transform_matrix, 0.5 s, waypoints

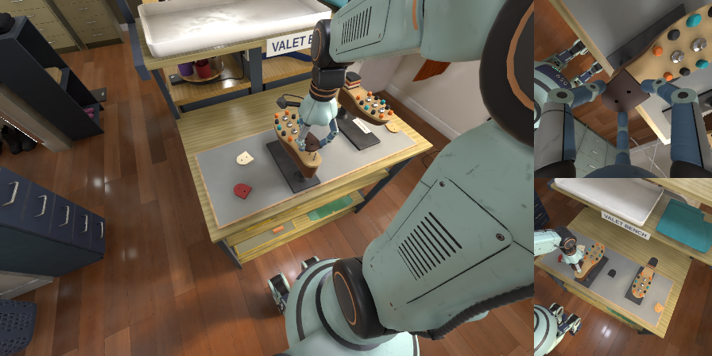R 348 -97 245, 1 0 -100, 44 -90 0, 58, tips 0 -36 147, 32 19 146, -33 19 146. Base. Camera 36 181 661, 49 -22 -84, -41 -91 0
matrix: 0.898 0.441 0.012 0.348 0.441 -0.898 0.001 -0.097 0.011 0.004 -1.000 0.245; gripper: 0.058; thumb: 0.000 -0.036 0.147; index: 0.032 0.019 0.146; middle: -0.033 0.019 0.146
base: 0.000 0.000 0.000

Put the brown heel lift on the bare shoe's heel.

matrix: 0.970 0.245 0.001 0.336 0.245 -0.970 -0.008 -0.111 -0.001 0.008 -1.000 0.235; gripper: 0.043; thumb: 0.000 -0.030 0.145; index: 0.024 0.014 0.144; middle: -0.026 0.015 0.145
